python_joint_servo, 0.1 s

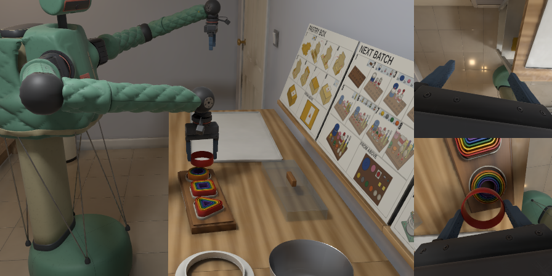R joints 108 64 -115 109 -85 79 -66, 726 -404 99, 0 0 -100, -95 -32 0, 81. L joints 99 82 -78 106 -83 109 -155, 630 608 315, 0 0 -100, 0 -100 0, 110. Torso joints 603. Base. Camera 930 -1704 704, -13 92 -38, 99 14 0
right.servo_j([1.888, 1.109, -2.007, 1.895, -1.490, 1.377, -1.144])
right.gripper.move(0.081)
left.servo_j([1.729, 1.429, -1.368, 1.844, -1.451, 1.906, -2.703])
left.gripper.move(0.110)
torso.move(0.603)
base.move(0.000, 0.000, 0.000)

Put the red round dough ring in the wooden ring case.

right.servo_j([1.886, 1.151, -2.020, 1.894, -1.506, 1.378, -1.184])
right.gripper.move(0.072)
left.servo_j([1.729, 1.428, -1.368, 1.842, -1.451, 1.906, -2.704])
